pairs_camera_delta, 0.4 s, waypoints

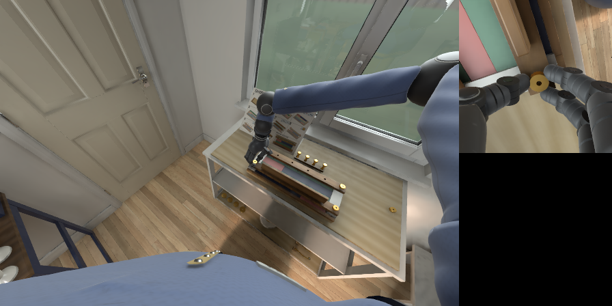R 147 43 861, 0 64 77, -87 38 -32, 14, tips 0 -18 176, 15 19 178, -15 17 178. Base. Camera 1516, 0 -64 -76

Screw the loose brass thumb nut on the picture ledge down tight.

position x=+2 y=+2 z=-1 rotation rx=+0.0 ry=+23.3 rz=+27.8 grip=-14 thumb thumb_x=+0 thumb_y=+1 thumb_z=+0 index index_x=+0 index_y=-1 index_z=+0 middle middle_x=+0 middle_y=-1 middle_z=+0 | base forward=+0 left=+0 turn_left=+0.0
